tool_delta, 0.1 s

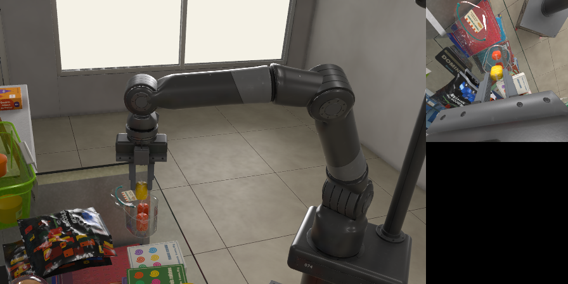R -121 601 908, 0 100 0, 99 0 12, 27. Camera 1722, 4 47 88, 100 -8 0

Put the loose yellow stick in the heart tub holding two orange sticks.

R498499510500500499497
